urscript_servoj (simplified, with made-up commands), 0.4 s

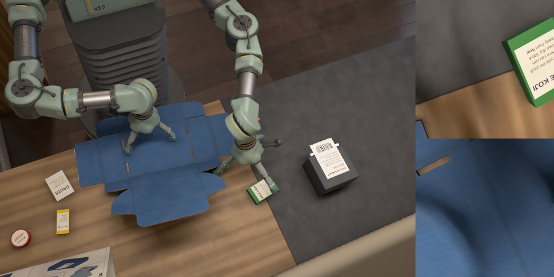R joints 91 17 -93 96 -124 105 106, 491 -30 852, 2 1 -100, -48 88 0, 142, tips 0 -86 145, 69 42 147, -77 39 144. L joints 92 18 -97 47 -127 93 18, 716 227 865, 26 14 -96, 93 23 28, 142, tips 0 109 127, 95 -55 129, -92 -53 133. Torso joints 274. Base. Camera 1010 -113 2024, -34 20 -92, 37 93 6
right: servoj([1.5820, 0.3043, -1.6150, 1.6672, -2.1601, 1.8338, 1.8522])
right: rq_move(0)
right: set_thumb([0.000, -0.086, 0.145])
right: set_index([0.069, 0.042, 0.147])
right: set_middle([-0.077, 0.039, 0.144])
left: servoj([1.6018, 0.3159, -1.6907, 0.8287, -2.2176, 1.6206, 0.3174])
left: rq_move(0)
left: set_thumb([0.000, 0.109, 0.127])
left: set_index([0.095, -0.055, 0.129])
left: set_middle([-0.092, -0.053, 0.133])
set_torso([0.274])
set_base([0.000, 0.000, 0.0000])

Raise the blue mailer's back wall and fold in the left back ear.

right: servoj([1.5538, 0.2969, -1.6337, 1.6503, -2.1584, 1.8174, 1.8231])
right: rq_move(8)
right: set_thumb([0.000, -0.075, 0.149])
right: set_index([0.063, 0.036, 0.150])
right: set_middle([-0.063, 0.037, 0.149])
left: servoj([1.6767, 0.3079, -1.7703, 0.8521, -2.1841, 1.8456, 0.3040])
left: set_index([0.096, -0.055, 0.128])
left: set_middle([-0.096, -0.056, 0.127])
set_base([0.000, 0.000, -0.0001])
